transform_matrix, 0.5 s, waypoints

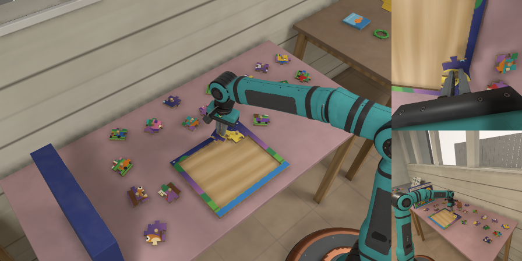R 683 212 76, 0 0 -100, 87 50 0, 10. Camera -29 746 1099, 56 -33 -76, -51 -86 0
matrix: -0.495 0.869 0.003 0.683 0.869 0.495 0.002 0.212 0.001 0.003 -1.000 0.076; gripper: 0.010

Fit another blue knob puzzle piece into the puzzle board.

matrix: -0.148 0.989 0.003 0.673 0.989 0.148 0.002 0.193 0.001 0.003 -1.000 0.043; gripper: 0.000
